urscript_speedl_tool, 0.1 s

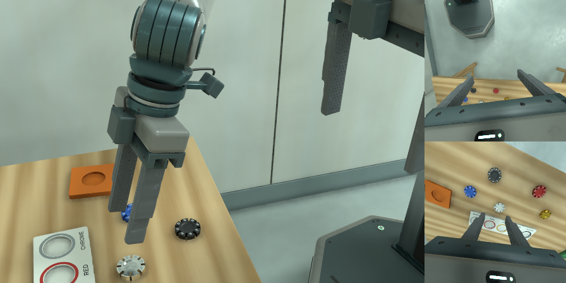R -118 442 488, -26 96 -13, 47 0 -88, 59. L 182 297 476, 0 100 0, 47 0 -88, 128. Camera 1347, 0 55 84, 100 1 0

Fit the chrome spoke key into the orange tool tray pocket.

speedl(in_tool([0.007, 0.014, 0.069, 0.00, 0.00, 0.00]), a=5) # right
rq_move(138) # right
speedl(in_tool([0.000, 0.000, 0.000, 0.00, 0.00, 0.00]), a=5) # left
rq_move(0) # left
